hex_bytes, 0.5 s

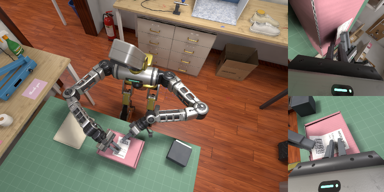R -153 975 169, 65 66 -39, -49 -4 -87, 13. L -115 960 231, -73 50 -46, -20 -81 -56, 13. Base. Camera 1917, 0 88 48, 100 0 0

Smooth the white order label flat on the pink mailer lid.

8736C174A7F87EB800E147EE83749980080080083F800800800
